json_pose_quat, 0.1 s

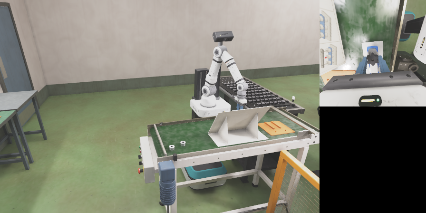R 395 147 104, 1 0 -100, -99 -11 -1, 33. Base. Camera 1935 -857 932, -90 17 -41, 20 98 -3
{"arm": {"position": [0.395, 0.147, 0.104], "rotation": [0.001, -0.743, 0.669, -0.004], "gripper": 0.033}, "base": [0.000, 0.000, 0.000]}

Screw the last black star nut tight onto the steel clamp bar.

{"arm": {"position": [0.396, 0.148, 0.104], "rotation": [0.004, -0.563, 0.826, -0.004], "gripper": 0.028}}
